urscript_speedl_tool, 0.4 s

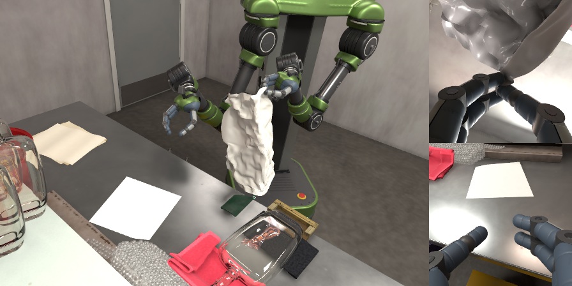R -91 539 884, -27 52 -81, -95 0 32, 30, tips 0 -24 145, 12 23 147, -12 23 146. L 190 381 897, -69 0 -72, 70 26 -67, 0, tips 0 4 146, 12 -4 147, -12 -2 147. Camera 1403, 4 55 84, 100 -7 0

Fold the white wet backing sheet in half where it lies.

speedl(in_tool([0.069, 0.078, -0.090, 0.13, 0.25, -0.06]), a=5) # right
rq_move(195) # right
set_thumb([0.000, 0.000, 0.000]) # right
set_index([0.000, 0.000, 0.000]) # right
set_middle([0.000, 0.000, 0.000]) # right
speedl(in_tool([-0.121, -0.034, 0.001, 0.02, 0.00, 0.04]), a=5) # left
rq_move(255) # left
set_thumb([0.000, 0.000, 0.000]) # left
set_index([0.000, 0.000, 0.000]) # left
set_middle([0.000, 0.000, 0.000]) # left
